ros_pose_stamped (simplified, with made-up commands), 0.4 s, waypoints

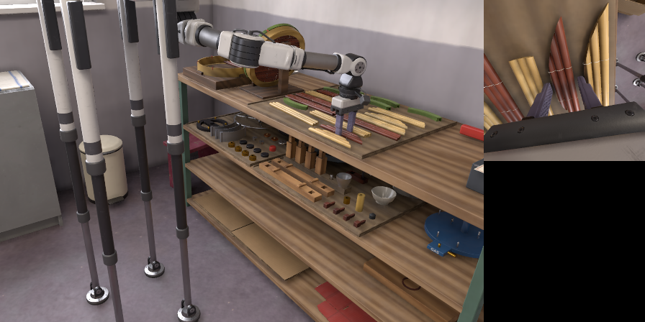R 603 -468 848, 1 0 -100, -100 1 -1, 46. Base. Camera -450 -1319 1365, 53 73 -44, 81 -58 2
pose: {position: {x: 0.6034, y: -0.4681, z: 0.8480}, orientation: {x: -0.703, y: 0.711, z: -0.001, w: 0.005}}
gripper: {position: 0.0458}
base: {forward: 0.0000, left: 0.0000, turn_left: 0.000}

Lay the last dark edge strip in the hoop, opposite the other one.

pose: {position: {x: 0.6034, y: -0.4681, z: 0.8478}, orientation: {x: -0.703, y: 0.711, z: -0.002, w: 0.005}}
gripper: {position: 0.0288}
